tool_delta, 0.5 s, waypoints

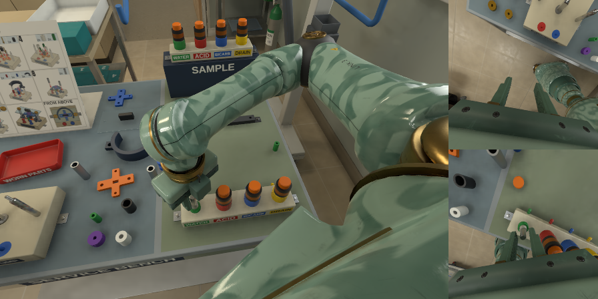R -65 424 199, 0 100 0, 68 0 73, 24. L -491 275 -47, 0 100 0, 95 0 32, 47. Base. Head -39 52. Camera 1357, 0 79 62, 100 0 0

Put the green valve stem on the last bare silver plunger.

R537552466500500517525 L500500500 B500500500
